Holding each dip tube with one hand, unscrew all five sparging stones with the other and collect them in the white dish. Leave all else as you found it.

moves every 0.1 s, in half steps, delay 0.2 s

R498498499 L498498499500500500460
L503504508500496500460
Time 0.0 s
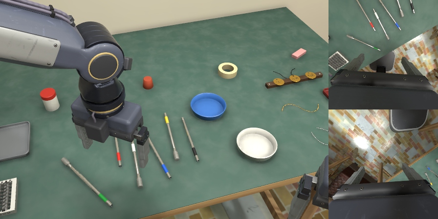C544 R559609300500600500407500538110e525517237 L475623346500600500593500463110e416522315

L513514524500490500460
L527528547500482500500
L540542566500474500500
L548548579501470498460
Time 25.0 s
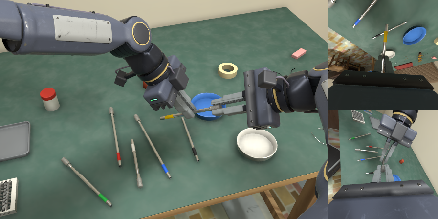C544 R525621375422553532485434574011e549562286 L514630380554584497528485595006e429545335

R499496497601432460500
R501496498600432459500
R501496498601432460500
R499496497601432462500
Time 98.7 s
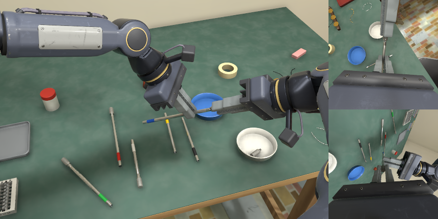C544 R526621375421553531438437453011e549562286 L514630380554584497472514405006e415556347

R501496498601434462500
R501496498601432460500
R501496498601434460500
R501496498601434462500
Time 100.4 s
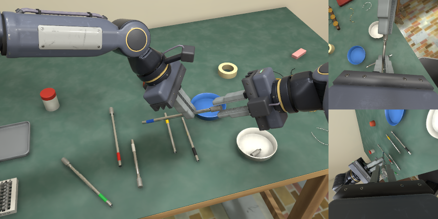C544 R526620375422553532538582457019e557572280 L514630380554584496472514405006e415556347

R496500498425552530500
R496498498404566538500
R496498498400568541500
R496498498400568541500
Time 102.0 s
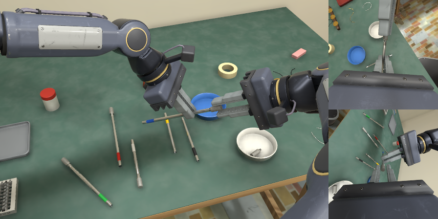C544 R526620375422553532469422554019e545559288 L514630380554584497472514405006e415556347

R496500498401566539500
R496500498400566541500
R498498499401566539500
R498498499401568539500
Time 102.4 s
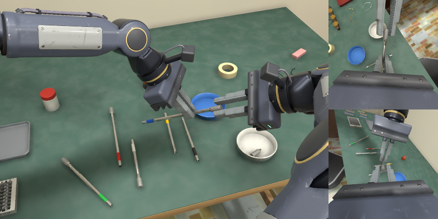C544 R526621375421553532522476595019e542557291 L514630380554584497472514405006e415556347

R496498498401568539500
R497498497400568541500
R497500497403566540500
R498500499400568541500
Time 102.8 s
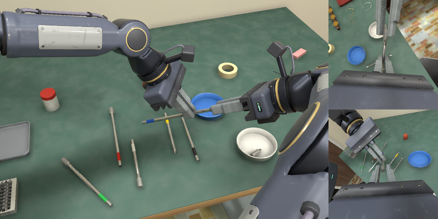C544 R526621375421553532559549564019e538556293 L514630380554584497472514405006e415556347

R498500499401566539500
R498498499401566539500
R496498498407562537481
R496498498441540524500
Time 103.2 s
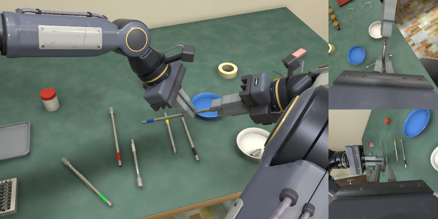C544 R526621375421553532551585485019e535555295 L514630380554584497472514405006e415556347

R498498499476518509500
hold
R499496497500500500500
hold
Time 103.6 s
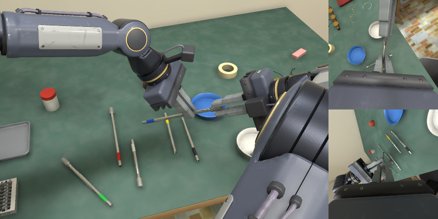C544 R525621375421553532536581455011e534555296 L514630380554584497472514405006e415556347

hold
R499498497541474483500
R499498497580446468500
R501498498599434461500
R501498498599434461500e511508496
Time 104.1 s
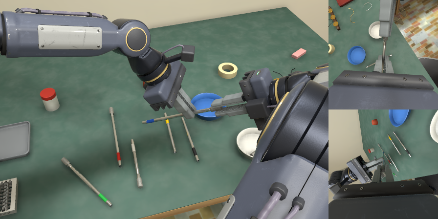C544 R525621375421553532555584495011e535555295 L514630380554584497472514405006e415556347

R501496498601432460500
R499496497601432460500
R499498497600434459500
R501498498599434461500
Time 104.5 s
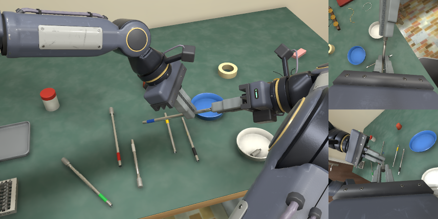C544 R525621375421553531559549564011e538556294 L514630380554584497472514405006e415556347

R501498498599434461500
R501498498599434461500
R501496498599434461500
R501496498601432460500
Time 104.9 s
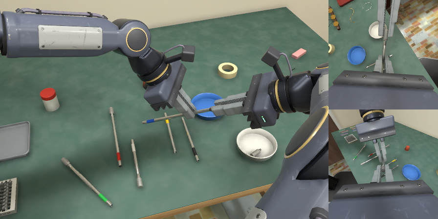C544 R525621375421553531523478595011e541557291 L514630380554584497472514405006e415556347

R501498498601432460500
R501498498599434461500
R501498498601434462500
R501496498601434460500
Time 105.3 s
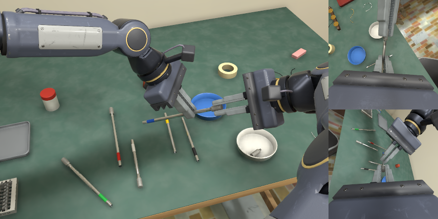C544 R526621375421553531469422555011e545559289 L514630380554584497472514405006e415556347

R501496498601434460500
R501496498599434461500
R501496498601434460500
R503496499603432461500
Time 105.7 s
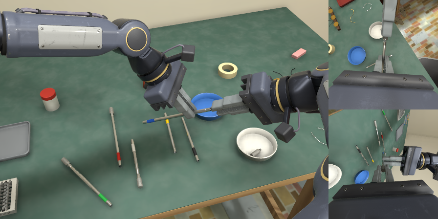C544 R526621375421553531438431462011e549562286 L514630380554584497472514405006e415556347

R501496498601434462500
R501496498601432460500
R501496498601434460500
R501496498599434461500
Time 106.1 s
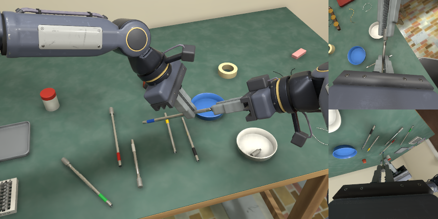C544 R526621375421553531456486411011e552565284 L514630380554584497472514405006e415556347

R501496498601434460500
R501496498599434461500
R501496498601434462500
R501496498595438464500
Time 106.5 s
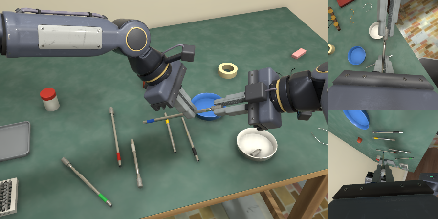C544 R526621375421553531505556417011e555569282 L514630380555584496472514405006e415556347

R501496498562460475500
R501496498526484490500
R501496498
hold
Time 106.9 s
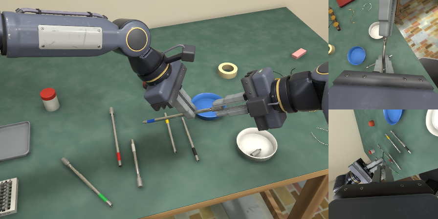C544 R526620375421553531538582456011e557573281 L514630380555584496472515405006e415556347

R501496498500502500510
R501496498500502500508
hold
hold
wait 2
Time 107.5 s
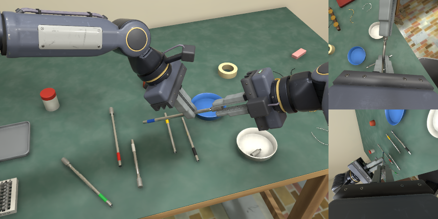C544 R526620375422553532538582457019e557572280 L514630380554584497472514405006e415556347

R496498498492504503500
R496498498459526517500
R496498498425550530500
R496498498404564538500
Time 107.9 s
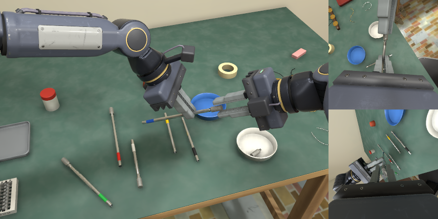C544 R526620375421553532530578445019e557572281 L514630380554584497472514405006e415556347

R496500498401568539500
R498500499401568539500
R496498498401566539500
R496498498400566541500
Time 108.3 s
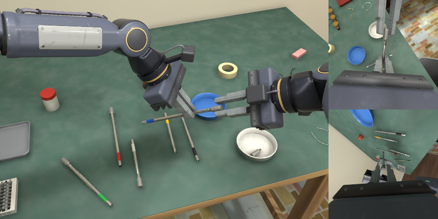C544 R526620375422553532484533407019e554567282 L514630380554584497472514405006e415556347

R496498498399568540500
R498498499401566539500
R496498498403566540500
R496498498401566539500
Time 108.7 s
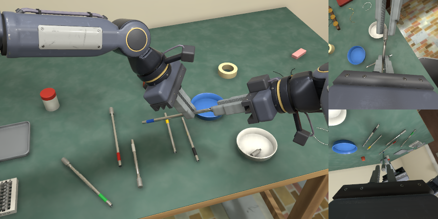C544 R526620375422553532443459428019e551563285 L514630380554584497472514405006e415556347

R497498497399568540500
R498498499401566539500
R498500499401566539500
R496500498403566540500
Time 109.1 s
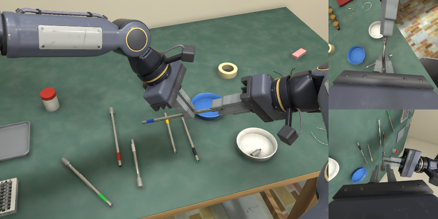C544 R526620375422553532449416515019e547560287 L514630380554584497472514405006e415556347

R496498498403568540500
R498498499401568539500
R498498499399568540500
R496500498400566541500
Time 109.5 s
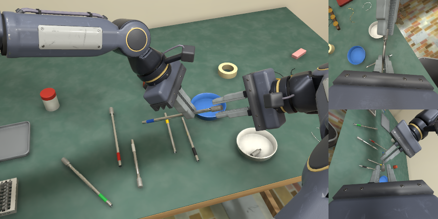C544 R526620375422553532488436576019e544558289 L514630380554584497472514405006e415556347

R496498498400568541500
R496498498400568541500
R498498499400568541500
R496500498401566539500
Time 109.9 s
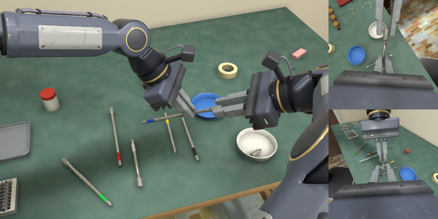C544 R526620375421553532540505591019e540556292 L514630380554584497472514405006e415556347

R499500497399568540500
R496498498399568540500
R499498497401566539500e479500517
R496498498400568541500
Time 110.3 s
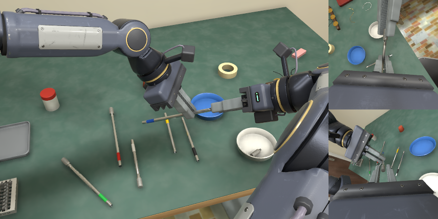C544 R526621375421553532562569538019e537556294 L514630380554584497472514405006e415556347

R498498499407564535481
R498498499439542523500
R498498499475516511500
hold
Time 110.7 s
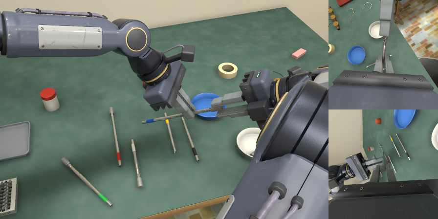C544 R526621375422553532540582459019e534555296 L514630380554584497472514405006e415556347

R499498497500500500500
hold
hold
hold
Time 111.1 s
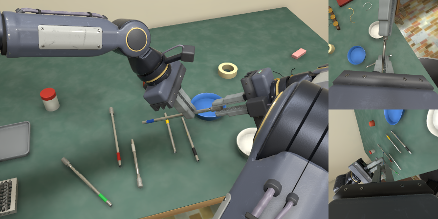C544 R526621375421553532536581454011e534555296 L514630380554584497472514405006e415556347

R498498499541474483500
R498498499578446467500
R499498497597434460500
R499498497599434461500
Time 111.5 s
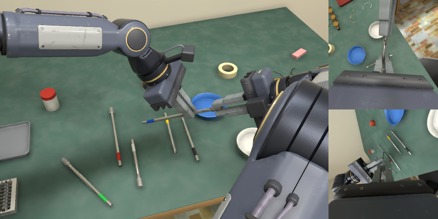C544 R526621375422553532547585475011e535555296 L514630380554584497472514405006e415556347

R499498497601432460500
R499498497601432460500
R499498497599434461500
R501498498601434460500
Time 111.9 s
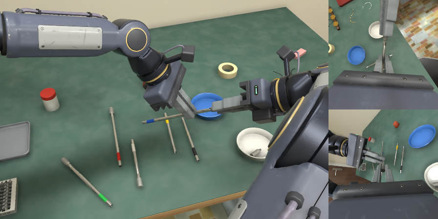C544 R526621375421553532561557555011e538556293 L514630380554584497472514405006e415556347

R501498498601432460500
R501498498599434461500
R501498498599434461500
R501498498600434459500
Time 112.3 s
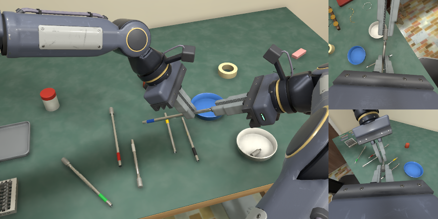C544 R526621375421553531529486595011e542557291 L514630380554584497472514405006e415556347

R501498498600434459500
R501498498600434459500
R500498500601434460500
R500496500599434461500
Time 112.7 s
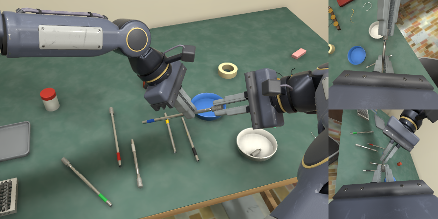C544 R526621375421553531475426562011e545559288 L514630380554584497472514405006e415556347

R501496498599434461500
R501496498600434459500e511512494
R501496498599436461500
R500496500601434460500
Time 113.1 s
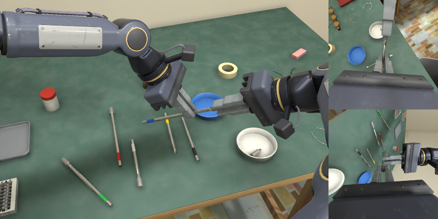C544 R526621375421553531440422483011e549562286 L514630380554584497472514405006e415556347

R500496500601434460500
R501496498601434460500
R499496497601432460500
R499496497599434461500
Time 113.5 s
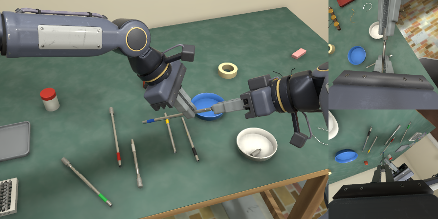C544 R526621375422553532451477416011e552565284 L514630380555584497472514405006e415556347

R501496498599434461500
R501496498601432460500
R501496498601432460500
R501496498593438463500
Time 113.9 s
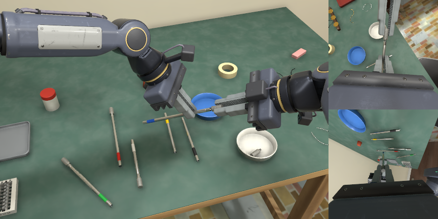C544 R526620375421553531499549413011e555569282 L514630380555584496472514405006e415556347

R501496498561460477500
R499496497524486491500
hold
hold
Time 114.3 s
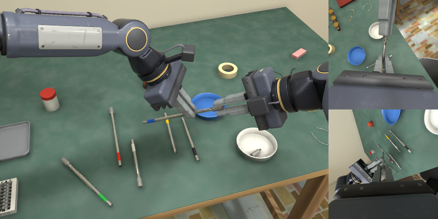C544 R526620375421553531537581456011e557572281 L514630380554584497472514405006e415556347

R501496498499500502510
R501496498499500502508 L496500500
hold
R499496497500502500500
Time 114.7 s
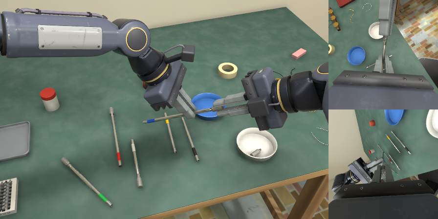C544 R526620375421553531538582457011e557572281 L514630380554584496472514405006e415556347

hold
hold
R496498498492504503500
R496500498460526515500
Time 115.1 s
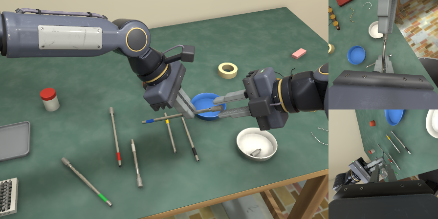C544 R527620374421553532537582456021e557572280 L514630380554584496472514405006e415556347

R496500500425550530500
R496498498406564539500
R498498499401568539500
R498498499399568540500
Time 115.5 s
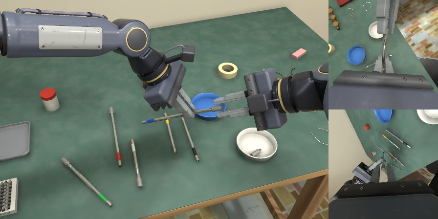C544 R526620375421553532513564424019e555569282 L514630380554584497472514405006e415556347

R496498498399568540500
R496498498401566539500
R496498498400568541500
R498498499401566539500
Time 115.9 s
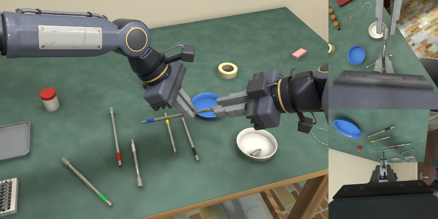C544 R526620375421553532460496409019e552565284 L514630380554584497472514405006e415556347

R499500497401566539500
R496498498401566539500
R496498498400566541500
R496496498400568541500
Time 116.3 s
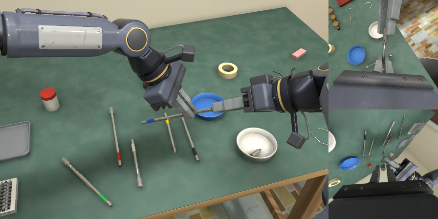C544 R526620375422553532438432461019e549561286 L514630380554584497472514405006e415556347

R498500499401566539500
R496498498401568539500
R496500498399568540500
R497498497400568541500
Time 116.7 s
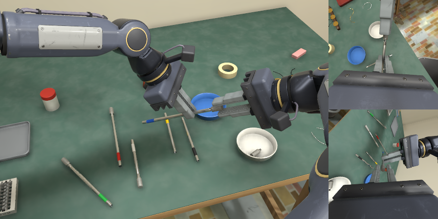C544 R526620375421553532462418544019e545559288 L514630380554584497472514405006e415556347

R498500499403566540500
R498498499400568541500
R498498499399568540500
R496498498401566539500
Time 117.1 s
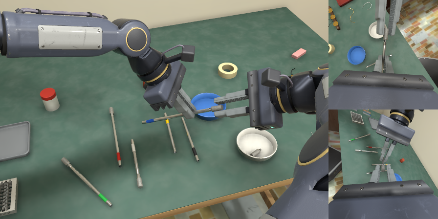C544 R526620375421553532516467593019e542557291 L514630380554584497472514405006e415556347

R496500498400568541500
R496500498401566539500
R499498497401566539500
R498498499400568541500
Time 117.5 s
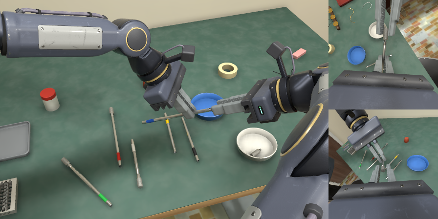C544 R526621375421553532557541572019e539556293 L514630380554584497472514405006e415556347

R499500497401568539500
R496500498399568540500
R496498498407562537481
R498498499441540524500
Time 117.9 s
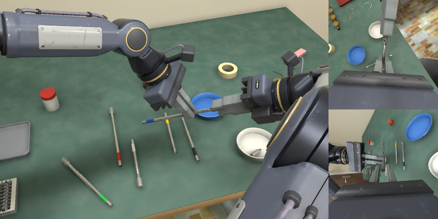C544 R526621375421553532555584496019e535555295 L514630380554584497472514405006e415556347

R498498499476518509500
hold
R499498497500500500500
hold
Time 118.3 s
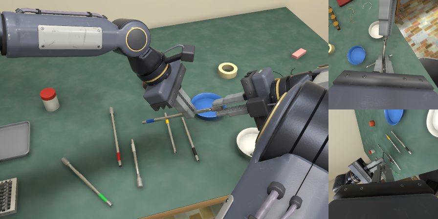C544 R526621375422553532536581454011e534555296 L514630380554584497472514405006e415556347

hold
hold
R498498499540474485500e498504504
R498496499578446467500
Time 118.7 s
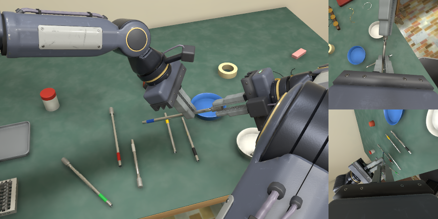C544 R526621375421553532536581455011e534555296 L514630380554584497472514405006e415556347

R499498497597434460500
R499498497601432460500
R499498497599434461500
R499498497600434459500
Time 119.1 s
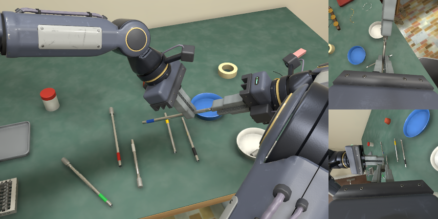C544 R526621375421553532561575527011e536555295 L514630380554584497472514405006e415556347

R499498497600434459500
R499498497601432460500
R501498498600432459500
R501498498599434461500
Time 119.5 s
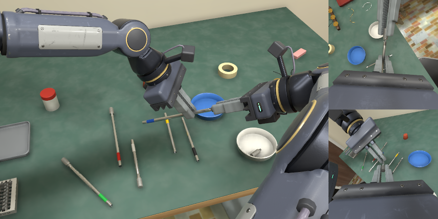C544 R526620375421553532540505591011e540556292 L514630380554584497472514405006e415556347

R501498498599434461500
R501498498599434461500
R500498500601432460500
R500498500601434460500
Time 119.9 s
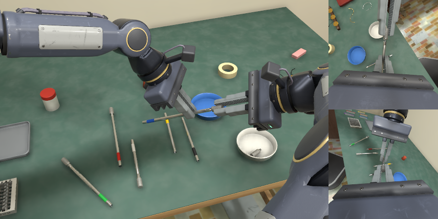C544 R526620375421553531496444583011e543558290 L514630380554584497472514405006e415556347

R501496498602434458500
R501496498601434460500
R501496498600434459500
R500498500601432460500
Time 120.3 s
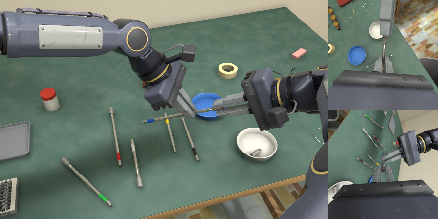C544 R526620375421553531445416504011e547560287 L514630380554584497472515405006e415556347

R501496498599434461500
R501496498599434461500
R501496498599434461500
R498496499601432460500
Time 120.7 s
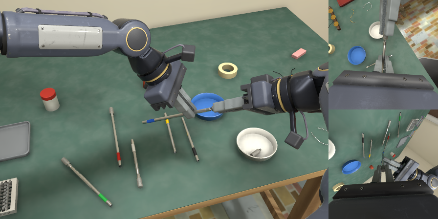C544 R526620375421553531441450436011e550563285 L514630380554584497472514405006e415556347

R500496500601434462500
R499496497601434462500
R501496498601434460500
R499496497599436461500
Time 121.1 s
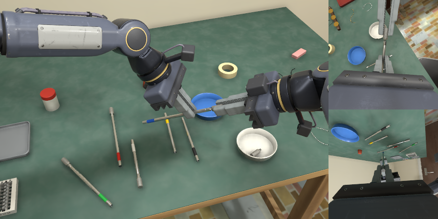C544 R526620375421553531479524405011e554567283 L514630380554584497472514405006e415556347

R501496498599434461500
R501496498595436464500
R501496498564458476500
hold
